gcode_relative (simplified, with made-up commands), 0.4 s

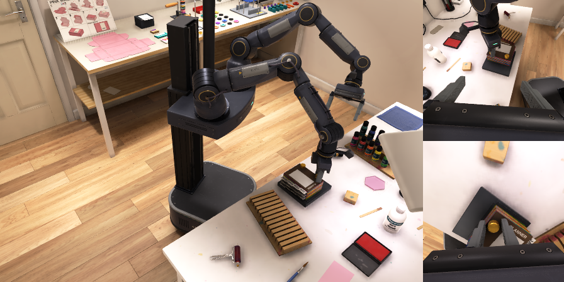R 582 -207 841, 0 0 -100, 27 -96 0, 31. L 590 16 1013, -6 -72 -69, -98 17 -10, 110. Base. Camera 623 -1262 1826, -35 69 -64, 89 45 0

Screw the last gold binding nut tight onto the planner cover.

T1 G91 G1 X0.1 Y-0.4 Z0.2 A0.2 B-0.4 C14.0 S30.7
